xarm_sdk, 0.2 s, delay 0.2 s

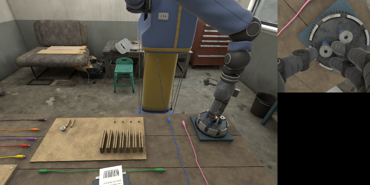R 735 150 129, 1 0 -100, -74 67 -1, 21, tips 0 -22 177, 15 22 179, -15 22 178. Base. Camera 1229 -190 579, -82 -1 -57, -2 100 1
arm.set_servo_cartesian([735.3, 150.4, 129.3, -179.3, 0.4, -132.0])
arm.set_gripper_position(119)
arm.move_thumb(0.0, -22.2, 176.9)
arm.move_index(15.2, 21.8, 178.7)
arm.move_middle(-15.2, 21.5, 177.8)
base.move(0.0, 0.0, 0.0)

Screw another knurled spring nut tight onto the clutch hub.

arm.set_servo_cartesian([734.5, 154.2, 130.0, -179.3, -0.1, -83.9])
arm.set_gripper_position(120)
arm.move_thumb(0.0, -21.6, 176.9)
arm.move_index(15.2, 22.1, 178.7)
arm.move_middle(-15.2, 21.6, 177.7)
